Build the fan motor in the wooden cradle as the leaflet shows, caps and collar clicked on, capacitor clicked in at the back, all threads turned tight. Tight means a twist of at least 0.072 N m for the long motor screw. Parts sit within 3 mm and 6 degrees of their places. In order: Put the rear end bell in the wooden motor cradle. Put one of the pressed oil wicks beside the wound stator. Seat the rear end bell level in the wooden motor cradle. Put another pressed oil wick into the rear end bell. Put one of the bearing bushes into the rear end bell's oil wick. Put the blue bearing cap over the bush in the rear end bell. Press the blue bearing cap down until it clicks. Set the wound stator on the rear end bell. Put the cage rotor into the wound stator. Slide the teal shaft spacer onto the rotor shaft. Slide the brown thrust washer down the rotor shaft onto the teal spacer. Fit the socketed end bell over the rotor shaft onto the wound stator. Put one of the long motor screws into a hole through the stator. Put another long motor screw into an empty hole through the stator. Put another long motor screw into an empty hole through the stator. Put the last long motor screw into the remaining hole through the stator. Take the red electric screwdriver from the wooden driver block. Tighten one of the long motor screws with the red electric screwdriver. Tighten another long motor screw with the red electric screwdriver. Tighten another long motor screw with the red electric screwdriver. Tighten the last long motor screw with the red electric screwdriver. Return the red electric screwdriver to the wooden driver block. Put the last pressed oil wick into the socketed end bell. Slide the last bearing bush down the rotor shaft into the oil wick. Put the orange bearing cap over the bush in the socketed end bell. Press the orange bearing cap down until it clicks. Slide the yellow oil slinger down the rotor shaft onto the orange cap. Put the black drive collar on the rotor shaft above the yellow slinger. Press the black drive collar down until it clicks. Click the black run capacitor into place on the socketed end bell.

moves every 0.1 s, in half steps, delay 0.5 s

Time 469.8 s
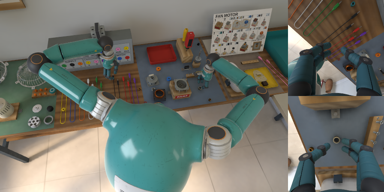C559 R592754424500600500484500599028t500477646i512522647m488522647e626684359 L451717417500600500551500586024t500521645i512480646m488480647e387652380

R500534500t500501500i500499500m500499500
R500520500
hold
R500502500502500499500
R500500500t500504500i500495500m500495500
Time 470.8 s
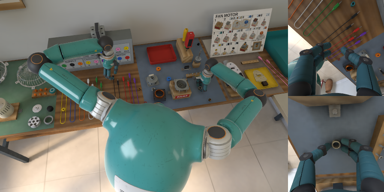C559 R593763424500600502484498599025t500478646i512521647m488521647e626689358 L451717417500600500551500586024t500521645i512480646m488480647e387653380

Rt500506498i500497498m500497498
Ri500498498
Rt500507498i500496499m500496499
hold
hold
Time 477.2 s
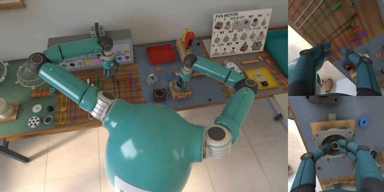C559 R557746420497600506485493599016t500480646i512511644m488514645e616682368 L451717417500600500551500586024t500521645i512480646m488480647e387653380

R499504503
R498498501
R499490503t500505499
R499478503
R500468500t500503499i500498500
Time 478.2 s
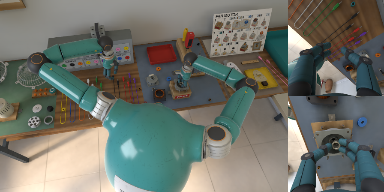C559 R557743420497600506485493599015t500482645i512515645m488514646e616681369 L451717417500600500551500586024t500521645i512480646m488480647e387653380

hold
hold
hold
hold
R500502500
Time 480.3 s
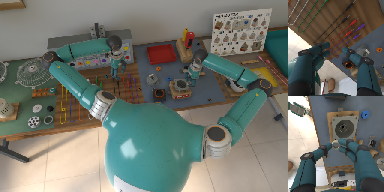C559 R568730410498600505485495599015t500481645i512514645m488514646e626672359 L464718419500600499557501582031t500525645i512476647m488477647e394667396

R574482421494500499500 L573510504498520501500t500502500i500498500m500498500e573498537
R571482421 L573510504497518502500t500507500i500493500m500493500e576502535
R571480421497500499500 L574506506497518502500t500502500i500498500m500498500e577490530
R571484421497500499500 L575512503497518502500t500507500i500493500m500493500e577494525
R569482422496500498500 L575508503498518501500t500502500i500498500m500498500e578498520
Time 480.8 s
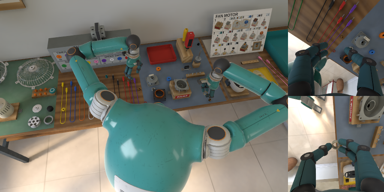C559 R588725388499600504485496599015t500481645i512514645m488514646e641667334 L484721422496600496570506571043t500531646i512471647m488470647e414676414

R554486439 L573512500498518501500t500507500i500493500m500493500e579492517
R537492458 L574512499498520504500t500502500i500498500m500498500e578486513
R520496478 L573510500498518504500t500507500i500492500m500492500e581494509
L575508500498518501500t500502500i500497500m500497500
L575512496498518501500t500507500i500492500m500492500
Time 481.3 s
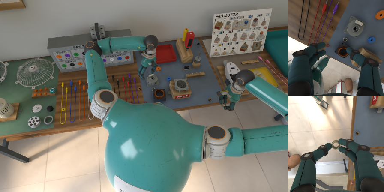C559 R605720369499600501485499599015t500481645i512514645m488514646e645658302 L502723423493600494580509559054t500536646i512465647m488465647e434675423

L575508496499520503500t500503500i500498500m500498500
L574508494499520503500t500507500i500493500m500493500
L574510494499518503500t500503500i500497500m500497500
L574510494499518503500t500507500i500493500m500493500
L574512494498518501500t500502500i500498500m500498500
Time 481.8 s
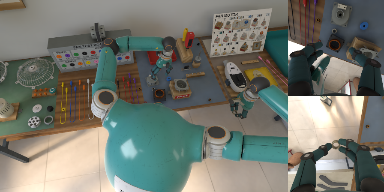C559 R616717356500600500485500599016t500481645i512514645m488514646e642652287 L524726423489599493589513543069t500544646i512457647m488457647e456674426

L571514493498516501500t500507500i500493500m500493500
L567518491499516503500t500501500i500498500m500498500
L552520493t500505500i500494500m500494500
L533520496500504500500
L513512499
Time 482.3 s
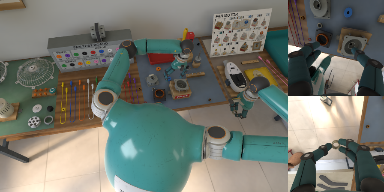C559 R615717356501600499485501599016t500481645i512514645m488514646e642652287 L544729421484599494595517526082t500550646i512451647m488451647e479675422

L503504501
hold
hold
L497508502502498499500
L493516504t500499500i500501500m500501500
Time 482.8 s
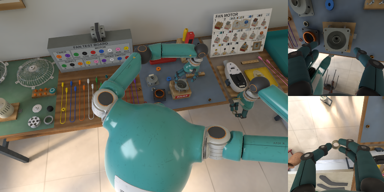C559 R616717356500600499485501599016t500481645i512514645m488514646e642652288 L559733420481598495597519515095t500556646i512444647m488444647e496677415

L490526506503496501500
L488530507t500497500i500503500m500503500
L490532504t500497500i500501500m500501500
L493530500t500493500i500503500m500503500
L494524499t500501500i500499500m500499500
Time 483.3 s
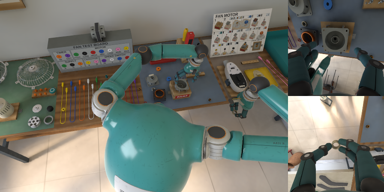C559 R616717356500600500485501599016t500481645i512514645m488514646e642652287 L559734420482598495597519516097t500557646i512443647m488443647e496677415

L497516499t500497500i500504500m500504500
Lt500501500i500502500m500502500
Lt500498500
Lt500493500i500506500m500505500
Lt500497500i500504500m500504500
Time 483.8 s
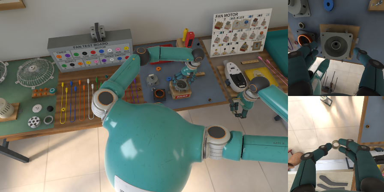C559 R615717356500600499485501599016t500481645i512514645m488514646e642652287 L556742421482598496597519517091t500554646i512445647m488445647e493681416

Li500504500m500504500
Lt500504500i500504500m500504500
Li500504500m500504500
Li500504500m500504500
Lt500497500i500501500m500501500
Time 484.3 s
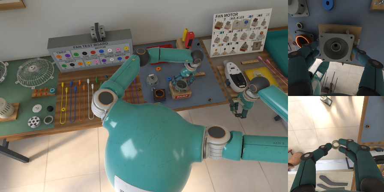C559 R615717356500600499485501599016t500481645i512514645m488514646e642652287 L556744421482598496597519517086t500551646i512448647m488448647e493682416

Lt500490500i500505500m500505500
Lt500485500i500509500m500509500
Lt500487499i500510499m500510499
Lt500487499i500512499m500512499
Lt500487499
hold
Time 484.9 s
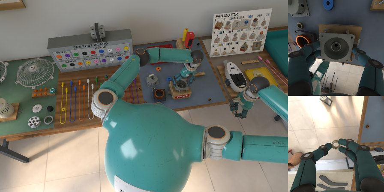C559 R615717356500600499485501599016t500481645i512514645m488514646e642652287 L556744421482598496597519517082t500552646i512453647m488453647e493682416

hold
L500498500
L500496500
L500494500501500494500
L498492501504500488500
L497492502504498483500t500486498i500513499m500513499
L499494503503498482500t500489498i500515499m500515499
L501496502504500483500t500490499i500515499m500515499
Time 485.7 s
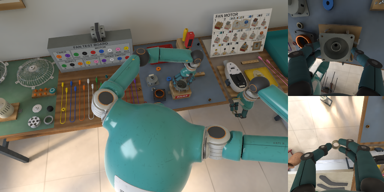C559 R615717356500600499485501599016t500481645i512514645m488514646e642652287 L556744421482598496597519517077t500548646i512454647m488454647e493682417

L503496501503500486500t500492499i500515499m500515499
R503500501i500499500m500499500
hold
L503500501500500500500
hold
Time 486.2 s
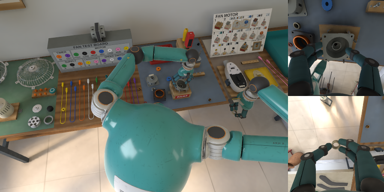C559 R615717356500600500485501599016t500481645i512514645m488514646e642652287 L555742421493600499598507518054t500531644i512460646m488460646e486682420

hold
hold
hold
hold
hold
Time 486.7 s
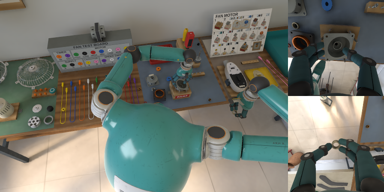C559 R615717356500600499485501599016t500481645i512514646m488514646e642652287 L554742421496600500598504518044t500525643i512464647m488464647e482682421

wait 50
L503500501500500500500
hold
Lt500494499i500514498m500514498
L503502501t500493499i500512498m500512498
L500500500500500500500t500493499i500512498m500512498
Lt500494499i500510498m500510498
Lt500495499i500510498m500510498
Li500509499m500508499
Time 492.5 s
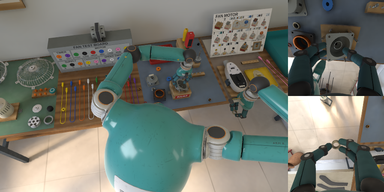C559 R616717356500600499485501599016t500481645i512514646m488514646e642652287 L554741421496600499598504518039t500525643i512469646m488469646e482682421

Lt500502502i500505500m500505500
Lt500506502i500502500m500502500
Li500502500
L508504502t500506502i500499500m500499500
L511506503501500497500t500509502i500495501m500495501
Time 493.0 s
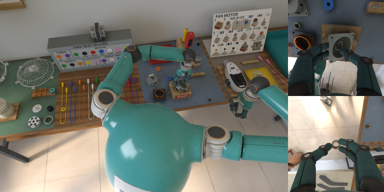C559 R615717356500600500485501599016t500481645i512514646m488514646e642652287 L553741421496600499598505519021t500516642i512478645m488478645e482682421

Lt500512501i500491500m500492500
Lt500511501i500493500m500493500
Li500495499m500495499
hold
Lt500501500i500499500m500499500
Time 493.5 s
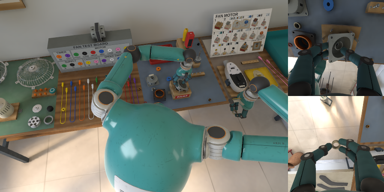C559 R615717356500600499485501599016t500481645i512514646m488514646e642652287 L553741421496600499598504519028t500521644i512476646m488476646e482682421

Lt500503500i500498500m500498500
hold
Lt500504500i500497500m500498500
L500498500t500504500i500497500m500497500
Lt500503500
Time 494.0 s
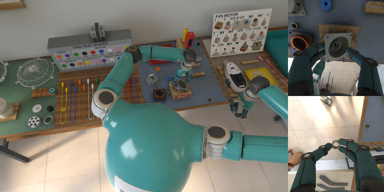C559 R616717356500600499485501599016t500481645i512514646m488514646e642652287 L555742421497600499598503518050t500534646i512466646m488466646e482682421

hold
Lt500503500i500497500m500497500
L500498500i500497500m500497500
L500494500t500503500i500497500m500497500
L500484500t500504500i500496500m500496500
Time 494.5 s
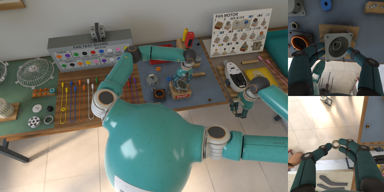C559 R616717356500600500485501599016t500481645i512514646m488514646e642652287 L555742421497600499598503519057t500538646i512463646m488464646e482682421

L500478500t500503500
L501476502t500505500i500495500m500495500
L503480501500504500500t500503500m500497500
L506486501497516499500t500504500i500496500m500496500
L506492501496530498500i500497500m500497500
L506496501496536498500t500503500i500496500m500496500
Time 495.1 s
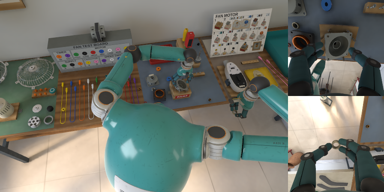C559 R616717356500600499485501599016t500481645i512514646m488514646e642652287 L555740421497600500598503519066t500542646i512459646m488459646e482681421

L506498501494538499500t500503500
L506500501494538499500t500503500i500497500m500497500
L506500501496536500500
L508498502496536500500t500503500i500497500m500497500
L508498502496538498500
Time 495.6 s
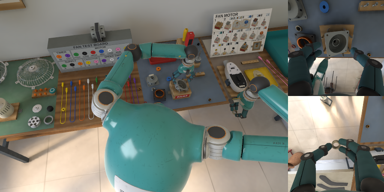C559 R616717356500600499485501599016t500481645i512514646m488514646e642652287 L556735421497600498600503507077t500548646i512454646m488454647e483679421

L508500502496538498500t500503500i500497500m500497500
L507500503494536499500
L506500501494536499500t500503500i500497500m500497500
L506500501494538501500
L504502500496538505500t500502500i500497500m500497500
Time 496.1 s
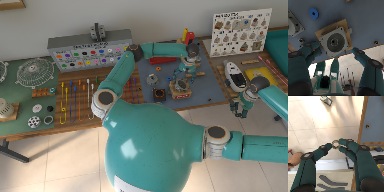C559 R616717356500600499485501599016t500481645i512514646m488514646e642652287 L557735422496600495596502473084t500551646i512450647m488450647e485679420

L503502501495536508500t500502500
L503502501495536508500t500502500i500498500m500498500
L500502500495536508500t500503500i500498500m500498500
L502504499495536508500i500498500m500498500
L500502500494536509500t500502500i500497500m500497500
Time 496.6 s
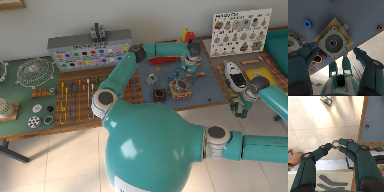C559 R616717356500600499485501599016t500481645i512514646m488514646e642652287 L559735422494599492581500441091t500555646i512446647m488447647e488679419

L502502499494536509500
L502502499495536508500t500502500i500497500m500497500
L502504499495536508500
L500504500495534508500t500502500
L501502502496528505500
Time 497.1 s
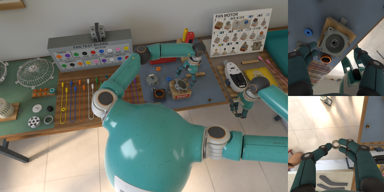C559 R616717356500600499485501599016t500481645i512514646m488514646e642652287 L559735422484598491557502418097t500558646i512444647m488444647e495678416

L502500499498518504500
L500500500498510501500
hold
L500502500500500500500
hold
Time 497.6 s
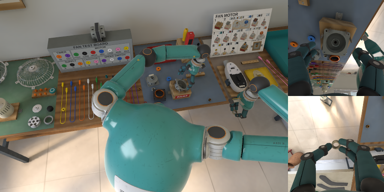C559 R616717356500600499485501599016t500481645i512514646m488514646e642652287 L559736422473596493527500404103t500560646i512440647m488441647e502678412

hold
L500506500501500506500
L497514499500500512500t500499500
L495522496501500516500e534500474
L493528497500498519500t500498500i500502500m500502500e538500470
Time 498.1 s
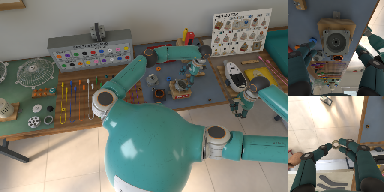C559 R616717356500600499485501599016t500481645i512514646m488514646e642652287 L559736422471596494517499402104t500561646i512440647m488440647e503678411

L492528498501498513500t500495500i500503500m500503500e523506481
L489528497t500498500i500502500m500502500
L490518499t500496500i500503500m500503500
L491514501t500501500i500501500m500501500
L497508499t500496500i500504500m500504500
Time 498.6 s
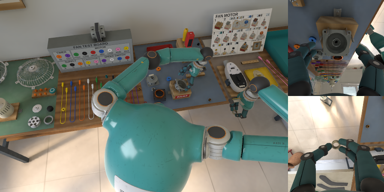C559 R616717356500600499485501599016t500481645i512514646m488514646e642652287 L558738422466594494518500402103t500561646i512440647m488440647e507678407

Lt500501500i500499500m500499500
Li500499500m500499500
Lt500499500i500503500m500503500
Lt500496500i500505500
Lm500504500
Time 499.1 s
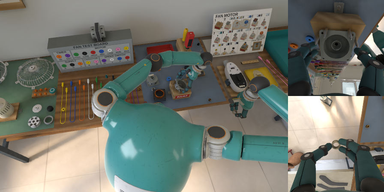C559 R616717356500600500485501599016t500481645i512514646m488514646e642652287 L556745421459591494519502402096t500557646i512443647m488444647e509680406

Lt500496500i500505500m500505500
Li500505500m500505500
Li500505500m500505500
Lt500498500i500505500m500505500
Lt500497500i500505500m500505500
Lt500497500i500501500m500505500
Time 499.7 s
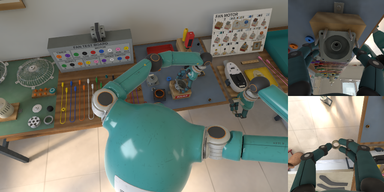C559 R616717356500600499485501599016t500481645i512514646m488514646e642652287 L556745421459591495519502402088t500553646i512448647m488447647e509681406

Lt500499500m500499500
Lt500495500i500505500m500504500
Lt500487500i500511500m500510500
Lt500481499i500516499m500515499
hold
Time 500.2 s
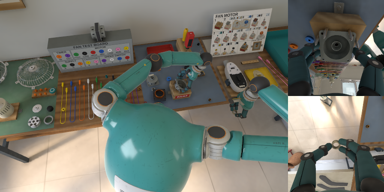C559 R616717356500600499485501599016t500481645i512514646m488514646e642652287 L556745421459591495519503402080t500551646i512453647m488453647e509681406

Lt500481498i500516499m500516499
Lm500515499
Lt500481498
hold
L501496502
L499490503499500498500
L498484504497500495500
L497480502497498492500t500482498m500509499
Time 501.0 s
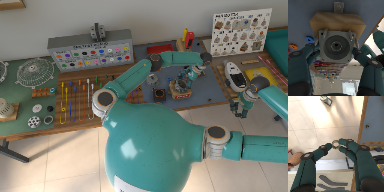C559 R616717356500600499485501599016t500481645i512514646m488514646e642652287 L556745421459591494519502402075t500548646i512455647m488456647e509681406

L495476503499498484500
L495476503503498475500
L494478501506500468500
L492478498506500468500
L489478497506500468500
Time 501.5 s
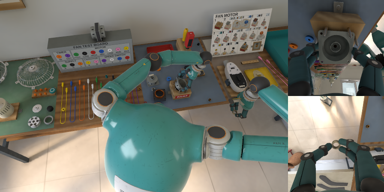C559 R616717356500600500485501599016t500481645i512514646m488514646e642652287 L556744421460592493519501402071t500547645i512458647m488460647e507680407

L489476497504498469500
L486478497504498469500
L482482497505500471500
L460488489503500482500
L436492481
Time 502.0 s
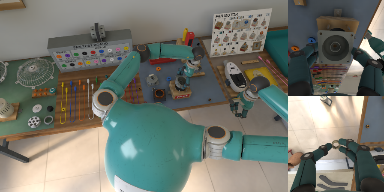C559 R616717357500600500485501599016t500481645i512514646m488514646e642652287 L555739422479598495519499402070t500546645i512457647m488459646e491675418

L422498477
L420500477500500500500
L424510476
L431518479
L438528480
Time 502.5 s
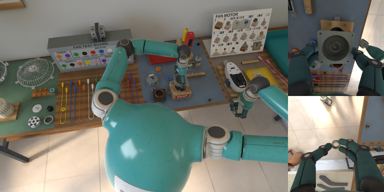C559 R616717356500600500485501599016t500481645i512514646m488514646e642652287 L550733420507600501519499402070t500546645i512457647m488459646e471673424

L445532483
L458530486
L473520491
L488508496
L496502498
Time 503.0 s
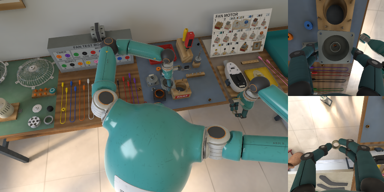C559 R616717356500600500485501599016t500481645i512514646m488514646e642652287 L530735414508600501519499402070t500546645i512457647m488459646e452673426

hold
hold
L500506500498500497500
L500514500495500491500
L499524498490500487500
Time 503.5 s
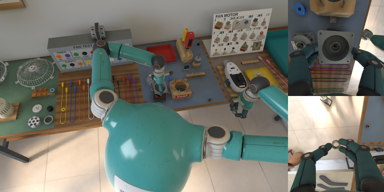C559 R616717356500600499485501599016t500481645i512514646m488514646e642652287 L520741411508600500519499402070t500546645i512457647m488459646e443676425

L501528497488500484500
L502526499493498488500
L500518500497498495500
L500510500
L502506499
hold
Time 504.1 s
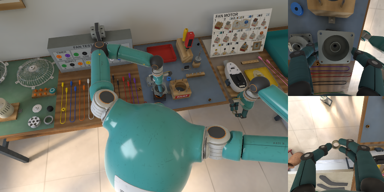C559 R616717356500600499485501599016t500481645i512514646m488514646e642652287 L520744411513599496519494402070t500546645i512457647m488459646e439679424

hold
L500500500
hold
Lt500487500i500510499m500508500
Lt500496500i500504500m500503500
